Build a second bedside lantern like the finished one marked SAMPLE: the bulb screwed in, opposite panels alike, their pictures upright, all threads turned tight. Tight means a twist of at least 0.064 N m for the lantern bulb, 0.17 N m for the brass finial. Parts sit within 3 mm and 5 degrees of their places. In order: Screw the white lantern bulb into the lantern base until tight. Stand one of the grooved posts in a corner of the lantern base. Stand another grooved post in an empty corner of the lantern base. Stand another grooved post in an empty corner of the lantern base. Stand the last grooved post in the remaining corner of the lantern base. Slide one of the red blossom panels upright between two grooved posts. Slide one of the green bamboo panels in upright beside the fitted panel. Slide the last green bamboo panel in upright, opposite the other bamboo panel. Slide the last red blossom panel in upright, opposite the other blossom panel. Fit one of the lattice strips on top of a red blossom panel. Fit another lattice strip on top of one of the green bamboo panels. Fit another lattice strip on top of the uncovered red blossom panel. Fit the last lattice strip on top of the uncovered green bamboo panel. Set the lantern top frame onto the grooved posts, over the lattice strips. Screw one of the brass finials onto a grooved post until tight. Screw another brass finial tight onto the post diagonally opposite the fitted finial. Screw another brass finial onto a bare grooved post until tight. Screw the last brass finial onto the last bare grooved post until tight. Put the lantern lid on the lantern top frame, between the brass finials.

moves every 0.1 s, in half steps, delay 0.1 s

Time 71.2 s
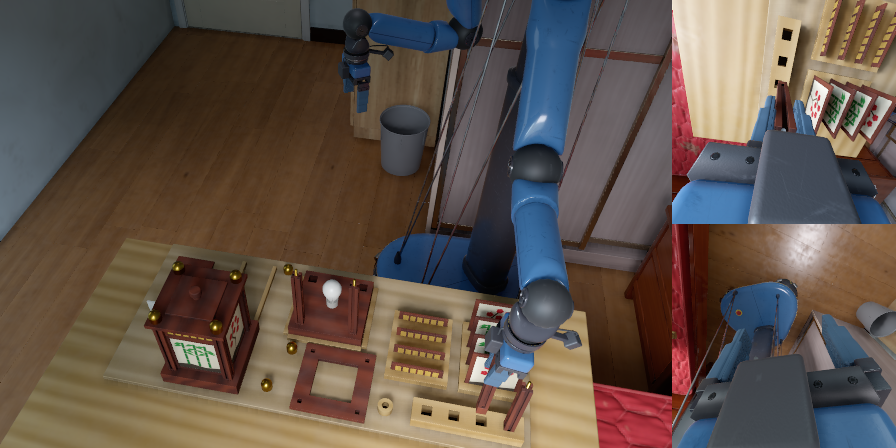C546 R515742601500600500467500594094e590701624 L571740386483599503521500598023e596684462

L453464585
L445482593
L443488594
L442490592
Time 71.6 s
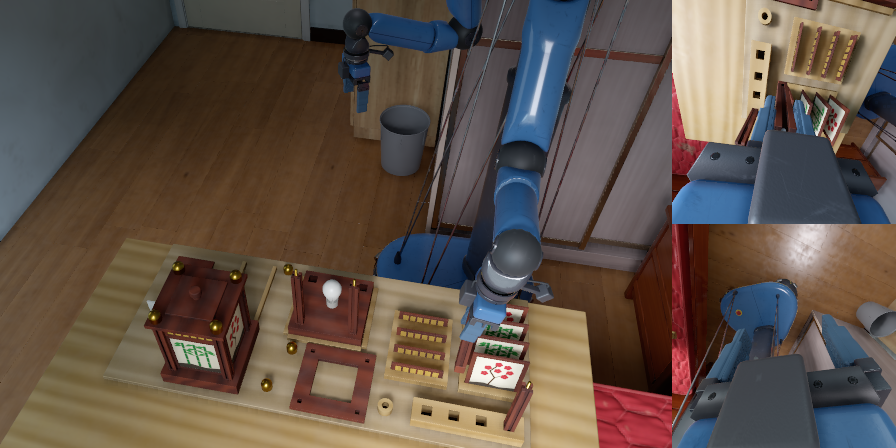C546 R515742601500600500467500594094e590701624 L560732405484599503521500598023e593692475

L439492588
L437492588
L433490586
L429490585
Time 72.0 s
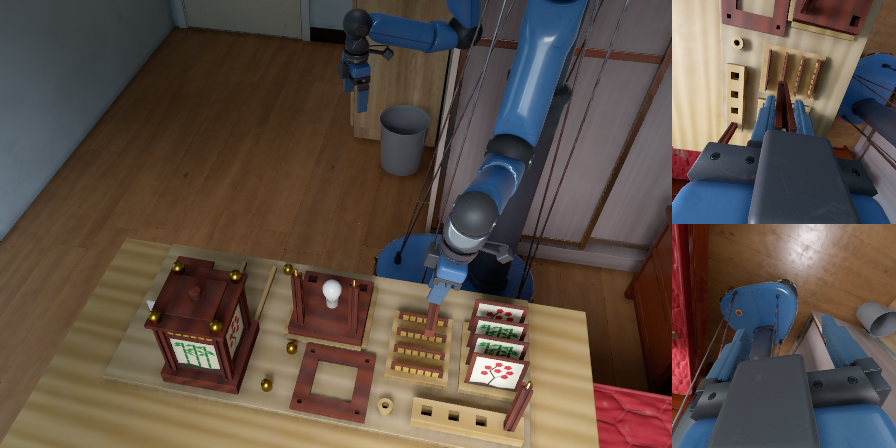C546 R515742601500600500467500594094e590701624 L547730424484599503521500598023e592697488

L428492583
L426492577
L422490576501502503500
L421490574
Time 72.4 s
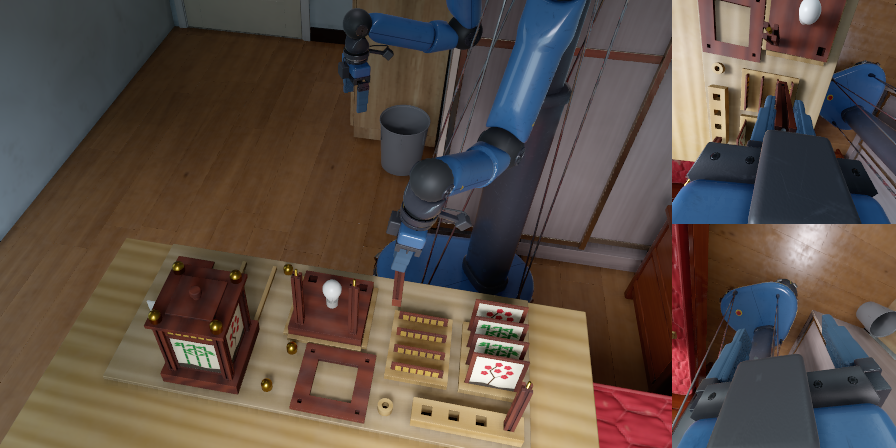C546 R515742601500600500467500594094e590701624 L530727442484599503521500598023e589699496

L419490571
L414490567
L413490565
L411488559
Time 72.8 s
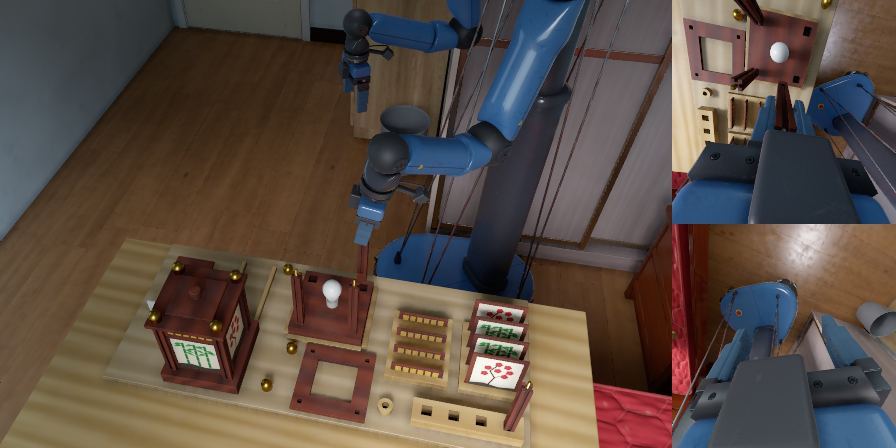C546 R515742601500600500467500594094e590701624 L512725457483598504522500598023e583698499

L410490557
L412496551
L420508546
L441536534
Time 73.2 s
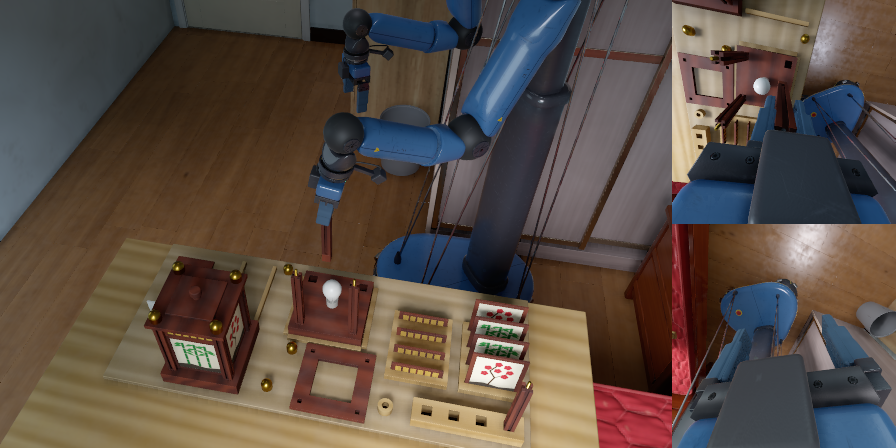C546 R515742601500600500467500594094e590701624 L492724470483598504522500598023e571695499

L465564519
L485578507
L497578501
L503560499
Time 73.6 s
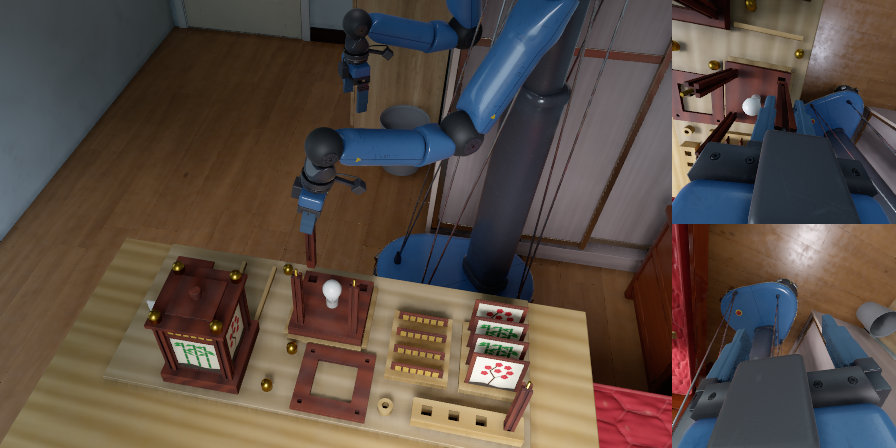C546 R515742601500600500467500594094e590701624 L485738474483598504522500598023e568694501

L503536499
L502516501
L500504500
hold
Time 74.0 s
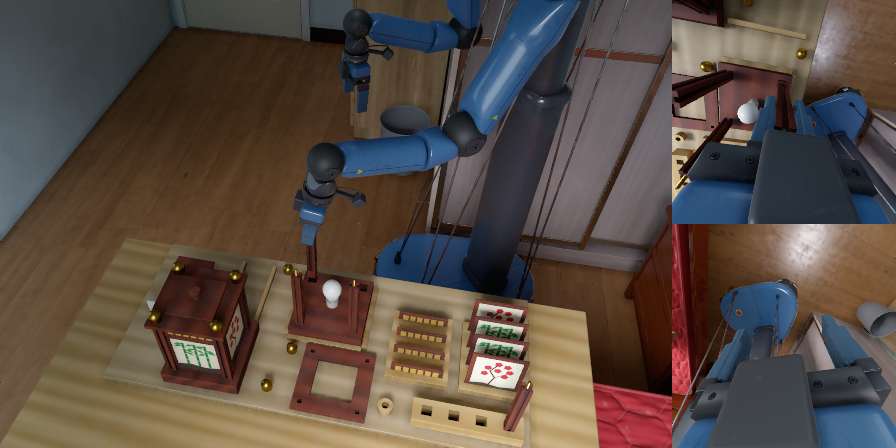C546 R515742601500600500467500594094e590701624 L485745474483598504522500598023e569694501

hold
L503508499499502497500
L501514498
L500516500
L500514500
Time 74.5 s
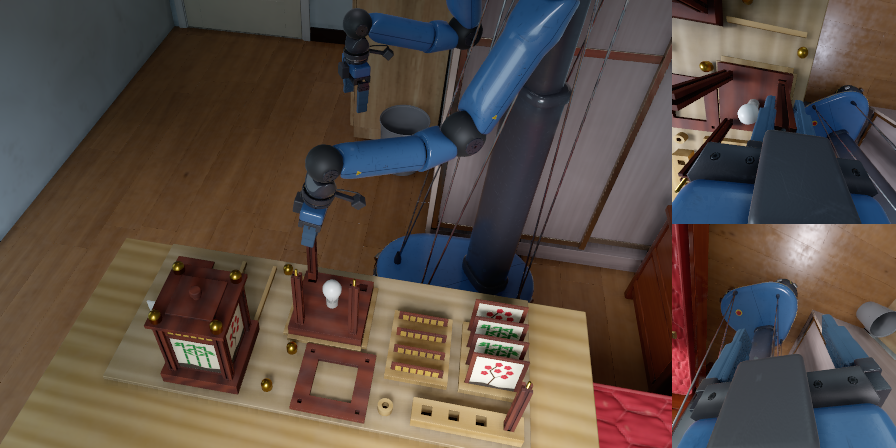C546 R515742601500600500467500594094e590701624 L485747473484599504523500597023e569694501

L500512500
L502514501
L502520501
L501524498
